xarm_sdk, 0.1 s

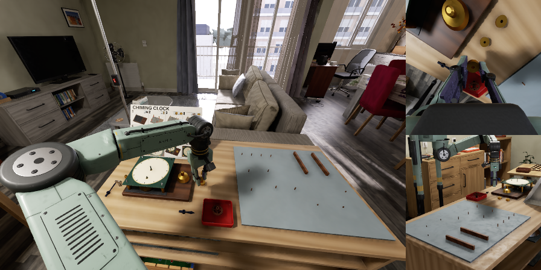R 665 -74 103, 0 0 -100, 39 -92 0, 24. Base. Camera 243 -15 606, 82 -13 -56, -16 -99 0
arm.set_servo_cartesian([665.2, -73.6, 103.4, 179.7, -0.1, 22.9])
arm.set_gripper_position(170)
base.move(0.0, 0.0, 0.0)

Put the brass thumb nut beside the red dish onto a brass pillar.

arm.set_servo_cartesian([669.9, -26.6, 128.2, 180.1, 0.2, 49.0])
arm.set_gripper_position(103)
base.move(-0.1, 0.1, 0.0)
